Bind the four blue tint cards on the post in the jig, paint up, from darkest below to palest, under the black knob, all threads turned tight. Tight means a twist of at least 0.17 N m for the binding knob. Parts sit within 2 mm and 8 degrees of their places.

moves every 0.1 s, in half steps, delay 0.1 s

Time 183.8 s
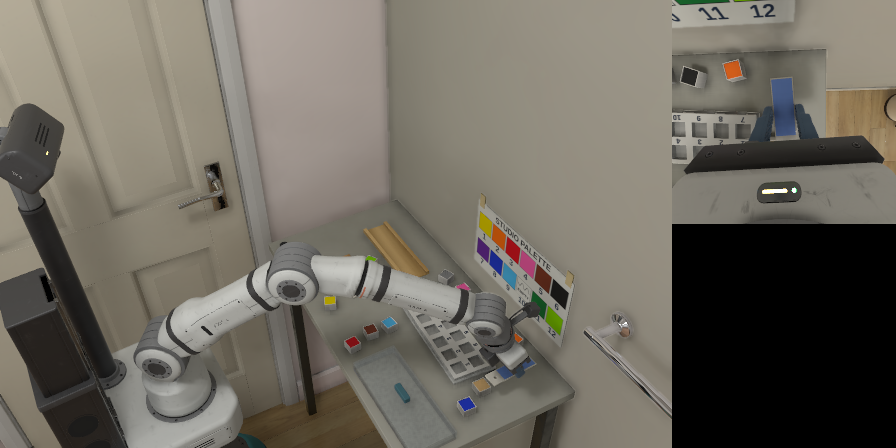C539 R574793483535592519548500412032e464715482

R429498571
R427498573
R427498571500502500500
R427498571
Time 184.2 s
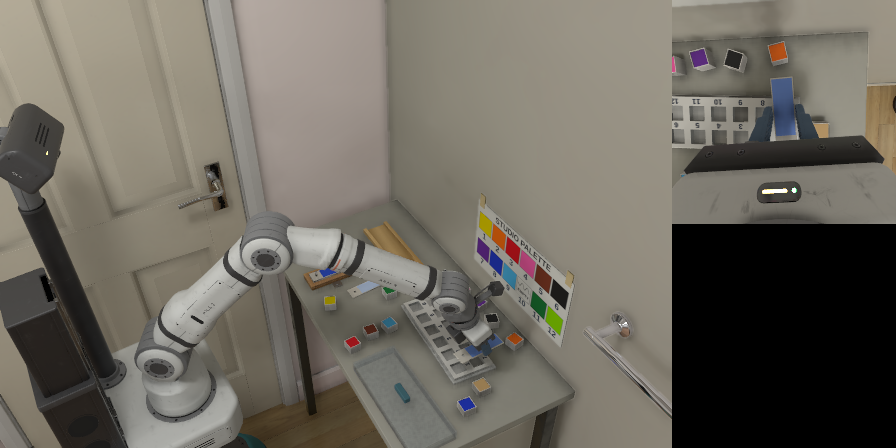C539 R559792498535592518547500412032e452702489

R427498571
R429498571
R429498571500502502500
R429498573
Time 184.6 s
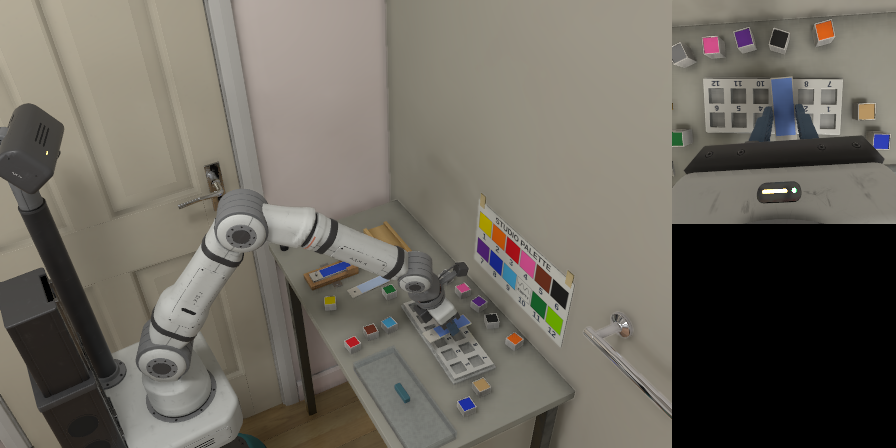C539 R543792513535592518546499411032e440693496

R427498573
R427498571
R427498571
R427498571502502500500
